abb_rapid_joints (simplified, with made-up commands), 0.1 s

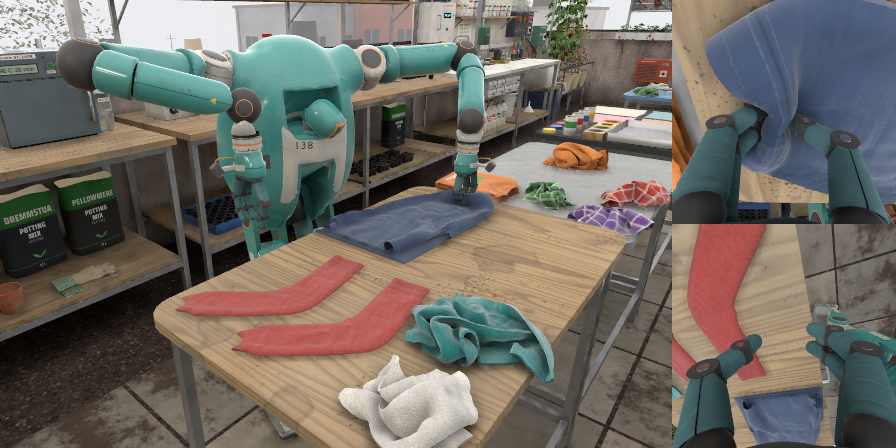R joints 82 87 -81 137 84 -73 -114, 322 -269 924, 6 -1 -100, -100 -6 -6, 49, tips 0 -34 146, 12 33 147, -12 33 147. L joints 46 94 -66 123 -101 60 -29, 310 388 819, 1 -2 -100, 28 -96 2, 3, tips 0 8 142, 12 -12 145, -12 -13 145. Torso joints 482. Base. Camera 1221 -637 1317, -77 50 -39, 54 84 -1
T_ROB_R: MoveAbsJ [82.1,87.2,-81.5,137.3,84.2,-73.0,-113.9], v10, fine, tool0;
T_ROB_R: g_MoveTo 49.2;
T_ROB_R: Set_thumb [0.0,-33.7,145.7];
T_ROB_R: Set_index [11.5,32.7,146.8];
T_ROB_R: Set_middle [-11.5,32.6,146.8];
T_ROB_L: MoveAbsJ [46.3,94.2,-66.4,123.2,-101.5,59.9,-28.8], v10, fine, tool0;
T_ROB_L: g_MoveTo 3.4;
T_ROB_L: Set_thumb [0.0,8.1,141.5];
T_ROB_L: Set_index [11.5,-12.2,144.7];
T_ROB_L: Set_middle [-11.5,-12.5,145.2];
Set_torso [481.7];
Set_base [0.0,0.0,0.0];

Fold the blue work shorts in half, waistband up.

T_ROB_R: g_MoveTo 49.5;
T_ROB_R: Set_thumb [0.0,-33.8,145.7];
T_ROB_R: Set_index [11.5,32.4,146.8];
T_ROB_L: MoveAbsJ [46.8,95.2,-65.9,123.9,-100.3,60.5,-29.1], v40, fine, tool0;
T_ROB_L: g_MoveTo 0.0;
T_ROB_L: Set_thumb [0.0,-7.2,133.5];
T_ROB_L: Set_index [11.5,2.0,138.8];
T_ROB_L: Set_middle [-11.5,3.3,138.2];
Set_base [-0.3,0.1,0.0];
